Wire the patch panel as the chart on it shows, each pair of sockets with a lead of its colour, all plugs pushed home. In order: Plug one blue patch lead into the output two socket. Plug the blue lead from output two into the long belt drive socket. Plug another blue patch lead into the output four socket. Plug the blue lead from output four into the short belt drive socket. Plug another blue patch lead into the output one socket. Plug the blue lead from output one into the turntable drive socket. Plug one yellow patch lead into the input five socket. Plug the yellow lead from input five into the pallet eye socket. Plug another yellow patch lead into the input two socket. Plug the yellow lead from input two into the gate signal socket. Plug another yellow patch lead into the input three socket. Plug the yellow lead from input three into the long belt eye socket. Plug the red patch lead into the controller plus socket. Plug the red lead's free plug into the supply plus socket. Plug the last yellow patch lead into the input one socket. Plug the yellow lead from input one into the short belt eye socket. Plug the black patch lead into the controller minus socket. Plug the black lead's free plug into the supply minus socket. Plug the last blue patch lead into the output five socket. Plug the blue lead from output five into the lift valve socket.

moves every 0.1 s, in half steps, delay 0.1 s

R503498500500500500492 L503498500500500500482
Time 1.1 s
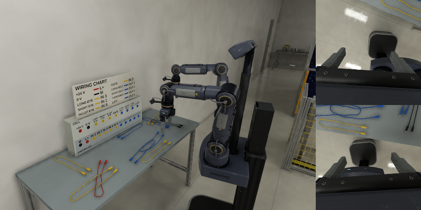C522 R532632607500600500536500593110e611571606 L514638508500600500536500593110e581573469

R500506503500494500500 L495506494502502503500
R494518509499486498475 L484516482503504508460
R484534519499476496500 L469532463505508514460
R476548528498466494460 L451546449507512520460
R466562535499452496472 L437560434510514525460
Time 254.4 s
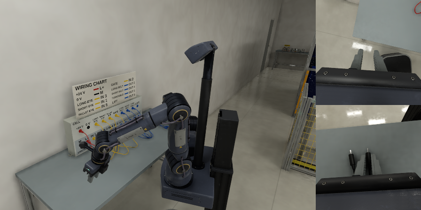C522 R553721672558570459442500419011e525638630 L429662429467593517545500589026e519574427

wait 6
R501496497
hold
hold
hold
R502480499
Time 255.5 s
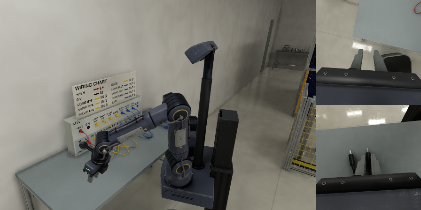C522 R553721671558570459442500418011e525637630 L429662429467593517545500589026e519574427

R502458499500498500500
R498430504500490500500
R492410507498482497500e492440479
R484388516496466493500
R479382524493452488500
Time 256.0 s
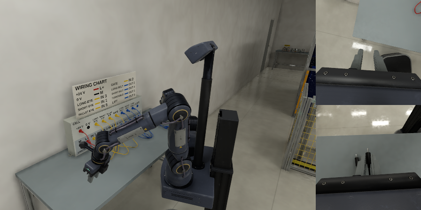C522 R552703673564569466453500412011e523624626 L429662429467593517545500589026e519574427

R471372530495442484500
R470374531497440483500
R471370533498438485500
R471370533498438485500
R471368533502440483500
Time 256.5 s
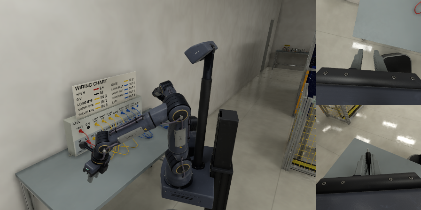C522 R544670682581559504506500400011e517604611 L429662429467593517545500589026e519574427

R471368530504442484500e521424440
R471362530505440485500
R475362528506442487500
R474364527506444487500
R475362524509446488500
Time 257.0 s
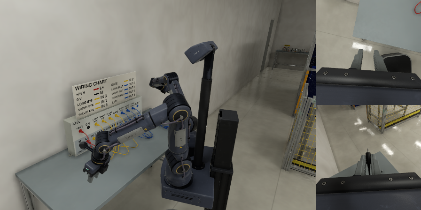C522 R536636690574547548555500416011e527585595 L429662428467593517545500589026e519574427

R474362522510446490500
R475360521510446490500
R475360521511446491500
R474362519512448493500
R475362517513448495500
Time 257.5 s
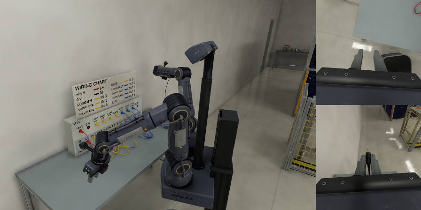C522 R529600695546536581587500451011e547575584 L429662428467593517545500589026e519574427

R475360517513448495500
R476358514514448496500
R476358514514448496500
R476366511513450499500
R478370510513452499500
